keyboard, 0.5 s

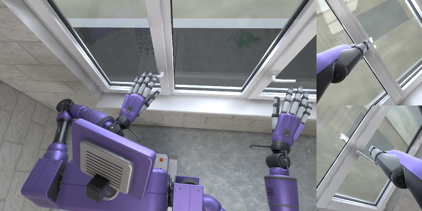R 622 1237 390, 25 71 66, 34 -70 63, 49, tips 97 182 130, 46 246 176, 8 268 179, -31 254 170, -70 215 149. L -184 1250 508, 33 78 53, -33 62 -71, 52, tips 97 -182 131, 46 -251 170, 7 -268 179, -31 -253 171, -68 -211 154. Camera 2361, -9 93 35, 100 9 0

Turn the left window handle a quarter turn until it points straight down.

L> d11 f34 w14 l2 x1 ring 0 1 1
